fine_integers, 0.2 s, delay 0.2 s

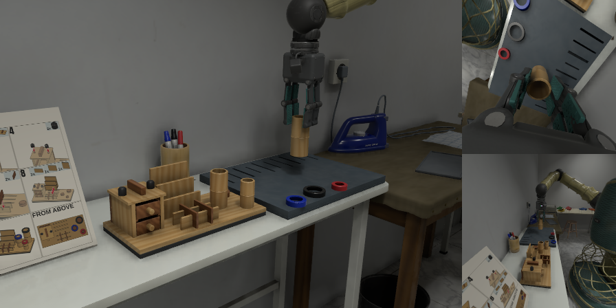R 617 -116 164, 0 -2 -100, 100 6 0, 38. Camera 20 766 377, 65 -70 -28, -73 -68 2
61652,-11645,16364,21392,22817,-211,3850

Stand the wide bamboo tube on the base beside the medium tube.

62908,-2374,18198,21135,23098,-15,2915
